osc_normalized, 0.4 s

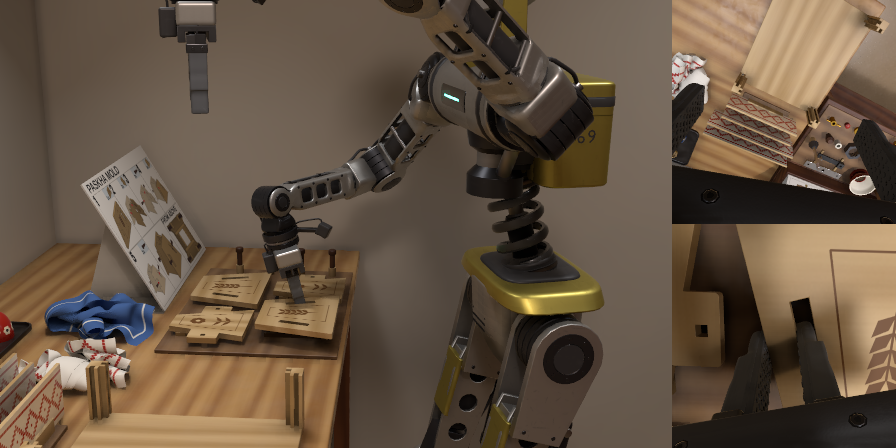R 319 -273 790, -24 4 -97, 0 100 4, 20. L 506 166 1248, 0 0 -100, 0 100 0, 110. Base. Camera 524 1278 1388, -17 -95 -27, -98 17 0

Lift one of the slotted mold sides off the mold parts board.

[0.000, -0.002, 0.158, 0.000, 0.000, 0.000, 1.00, 0.000, 0.000, 0.000, 0.000, 0.000, 0.000, -1.00, 0.000, 0.000, 0.000]
